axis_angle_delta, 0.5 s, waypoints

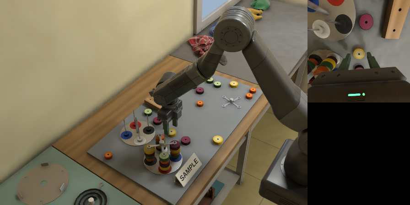R 577 79 46, 0 0 -100, 1 -100 0, 50. Base. Camera -3 862 983, 50 -59 -63, -79 -60 -6

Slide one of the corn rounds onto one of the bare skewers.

position: -0.3 -0.1 -2.2; gripper: 4.7
base: 0.0 0.0 0.0
